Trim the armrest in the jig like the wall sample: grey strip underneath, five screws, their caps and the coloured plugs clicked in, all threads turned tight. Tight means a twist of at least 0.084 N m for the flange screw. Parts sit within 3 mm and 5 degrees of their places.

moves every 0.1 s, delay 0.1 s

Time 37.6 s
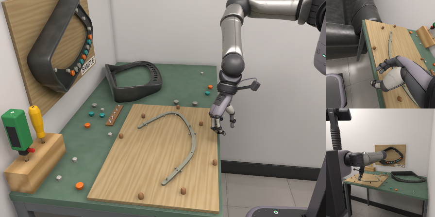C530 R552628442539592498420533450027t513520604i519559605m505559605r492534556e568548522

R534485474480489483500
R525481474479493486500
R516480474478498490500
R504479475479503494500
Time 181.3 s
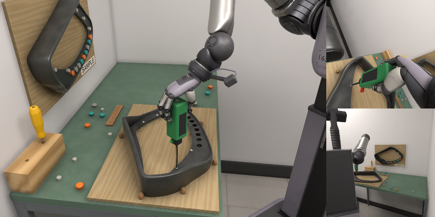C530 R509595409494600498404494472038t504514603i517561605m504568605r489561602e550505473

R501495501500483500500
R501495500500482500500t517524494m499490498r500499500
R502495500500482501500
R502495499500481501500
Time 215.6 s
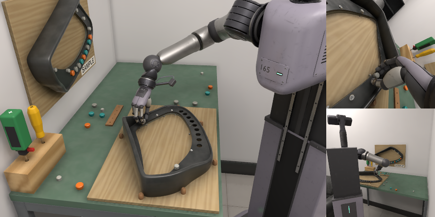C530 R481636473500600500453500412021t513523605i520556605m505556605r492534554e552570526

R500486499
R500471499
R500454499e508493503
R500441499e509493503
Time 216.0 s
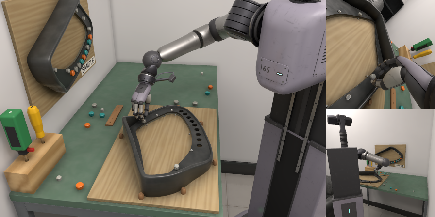C530 R481631473500600500453500412021t513523605i520556605m505556605r492534555e553569526

R501433499e507494502
R501437499e503494502
R501447499e500494502
R501463499e498497501
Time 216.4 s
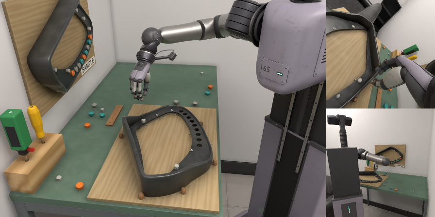C530 R481609473500600500453500412021t513523605i520556605m505556605r492534555e556567527

R500480498
hold
hold
R500499499
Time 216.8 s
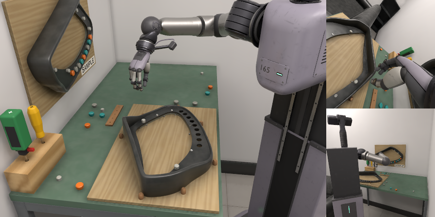C530 R481603472500600500453500412021t513523605i520556605m505556605r492534555e555566528

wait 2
R499500498
R498501496499500501500
R495502492498501502500
R492504488496501503500
R489505483495502504500
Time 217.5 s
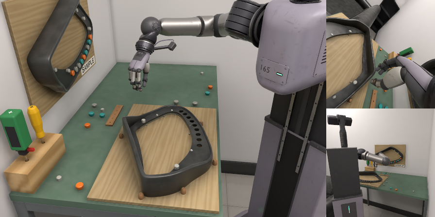C530 R480603472499600499453499412021t513523605i520556605m505556605r492534555e555566528

R486506479493502506500
R485507475491503507500
R483508471490503508500
R482508468488504509500
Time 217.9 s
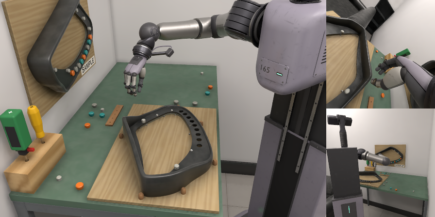C530 R476605465493599491451489413021t513523605i520556605m505556605r492534555e552567527

R481508466487504510500
R481508464486505511500
R483508463485505511500e483501496
R484506462483505512500e483500496
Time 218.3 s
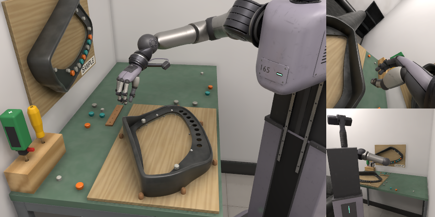C530 R469608454482596478449472419021t513523605i520556605m505556605r492534555e547568526

R487505462482505513500e482499496
R489503464481505513500e482501495
R493502466481505513500e481500494
R497501469480505513500e481500494
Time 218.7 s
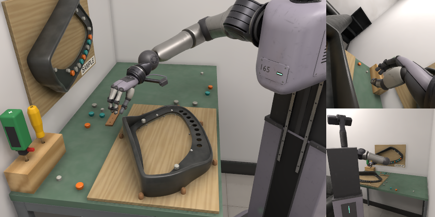C530 R464609441468586461451449429021t513523605i520556605m505556605r492534555e541568524

R502499471480505513500e479497494
R509497474478503513500e478496493
R515497478478502511500e474490493
R520499484479500508500e472486492
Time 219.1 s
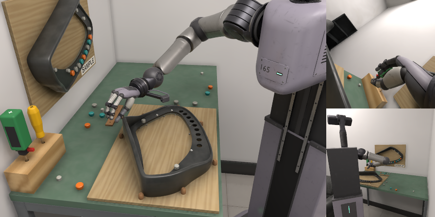C530 R463609431454569444456428447021t513523605i520556605m505556605r492534555e534568522

R523501492481498504500e471481491
R524502500485497501500e471474491
R524504509490495498500e470466489
R522505519496492496500e470455488
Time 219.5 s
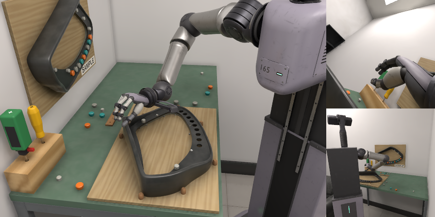C530 R470609426450552430462415464021t513523605i520556605m505556605r492534555e525562519

R520506526504489493500
R518506528512486491500e474437481
R515506528518485489500e479437477
R512505528522486488500e485438475
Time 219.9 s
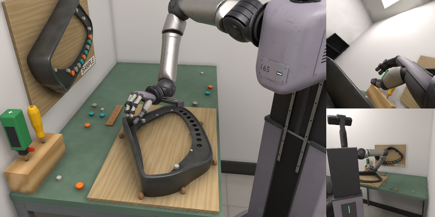C530 R478611434462555426460418459021t513523605i520556605m505556605r492534555e514544514

R510504530525488488500e487439469
R508502530526489488500
R505499531526492489500
R503496532525494490500
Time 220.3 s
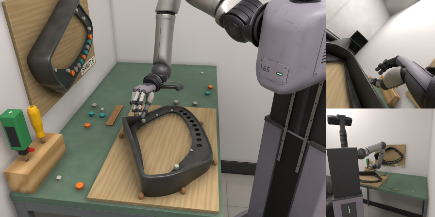C530 R482613444482577439459438433021t513523605i520556605m505556605r492534555e510524505

R502492532524496491500
R500490531523498492500
R499487529521499494500
R498486527520500495500
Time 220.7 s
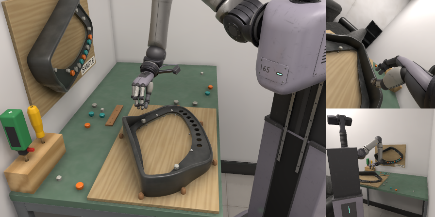C530 R483612456494593463458464417021t513523605i520556605m505556605r492534555e509508491

R498485524518501496500
R497485522516502497500e505479465
R497486519514502498500
R497487516512502499500
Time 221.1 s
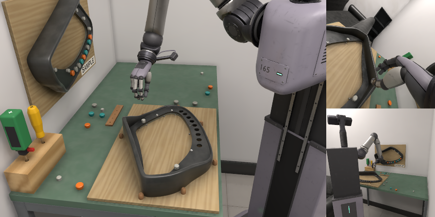C530 R482607466499599484455485412021t513523605i520556605m505556605r492534555e511499480

R498488513510502499500
R498490510508501499500
R499492507506501499500
hold
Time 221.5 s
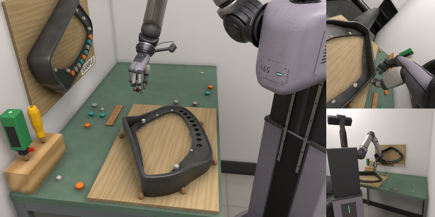C530 R481604471500600496453497412021t513523605i520556605m505556605r492534555e513495472

hold
hold
hold
hold
R491505506501502501500
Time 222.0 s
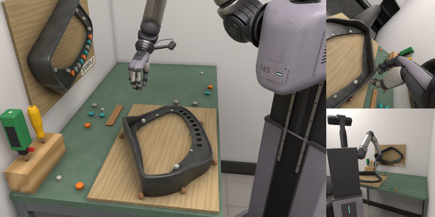C530 R481603472500600500453500412021t513523605i520556605m505556605r492534555e514494470

R480512514501504501500
R468521524500507500500
R459528530500509500500
R455531534500511500500
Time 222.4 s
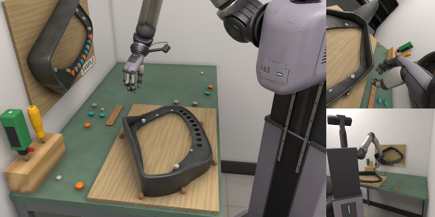C530 R473607477500600500449500414021t513523605i520556605m505556605r492534555e510498472

R453532535500511501500e477542525
R453531536500511501500e480544525
R453531536501511501500e482547523
R453531536501511501500
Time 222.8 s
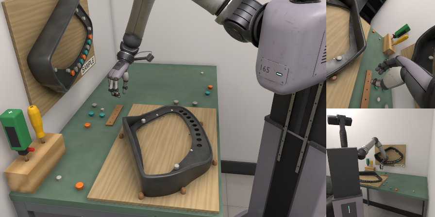C530 R457618489500600500439500421021t513523605i520556605m505556605r492534555e501512480

R453531535501512501500
R457531532500511501500
R463531528500510501500
R473529520500507501500
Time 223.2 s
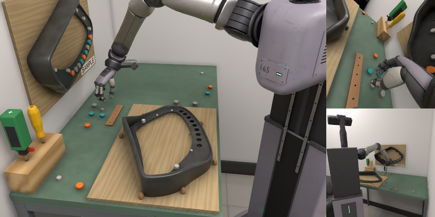C530 R442629501501600500429500430021t513523605i520556605m505556605r492534555e496530485

R483525513
R492517506
hold
hold
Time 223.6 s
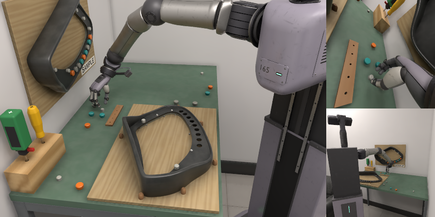C530 R436637505500600500426500433021t513523605i520556605m505556605r492534555e495544488

hold
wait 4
R502498499
hold
hold
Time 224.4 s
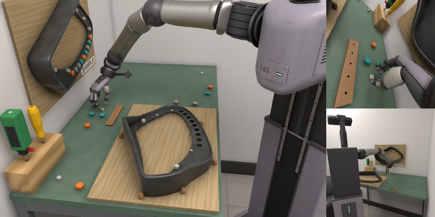C530 R436638505500600500426500433021t513523605i520556605m505556605r492534555e495545488

hold
R500504500
R501510500
R501514500
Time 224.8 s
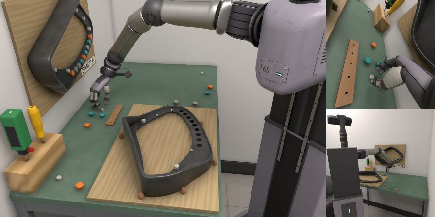C530 R436638505500600500426500433021t513523605i520556605m505556605r492534555e495545488

R501513500
R501508500
hold
hold
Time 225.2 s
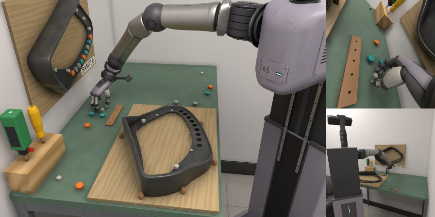C530 R436642506500600500426500433021t513523605i520556605m505556605r492534555e495550488

hold
Rt500505500i500495500m500496500
Rt500506500m500495500
Rt500506500i500494500
R501499499t500506500i500494500m500495500
